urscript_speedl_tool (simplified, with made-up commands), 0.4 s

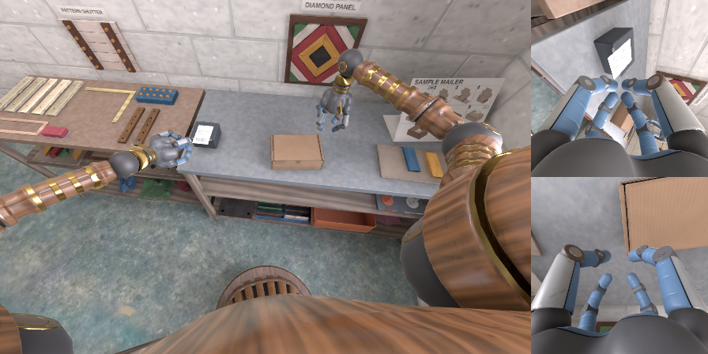R 282 702 684, 0 100 0, -62 0 79, 49, tips 0 -35 179, 35 0 179, 0 34 179, -35 0 178. L -342 719 582, 36 56 74, -47 -57 67, 17, tips 0 19 177, 17 0 177, 0 -17 177, -17 0 176. Base. Camera 1693, 0 86 50, 100 0 0

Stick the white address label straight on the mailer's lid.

right: speedl(in_tool([0.000, 0.000, 0.000, 0.00, 0.00, 0.00]), a=5)
right: rq_move(190)
right: set_thumb([0.000, 0.000, 0.000])
right: set_index([0.000, 0.000, 0.000])
right: set_middle([0.000, 0.000, 0.000])
right: set_ring([0.000, 0.000, 0.000])
left: speedl(in_tool([-0.010, 0.007, 0.013, -0.02, -0.06, 0.06]), a=5)
left: rq_move(224)
left: set_thumb([0.000, 0.004, 0.003])
left: set_index([0.008, 0.001, 0.004])
left: set_middle([0.000, -0.006, 0.005])
left: set_ring([-0.006, 0.002, 0.004])
set_base([0.000, 0.000, 0.000])
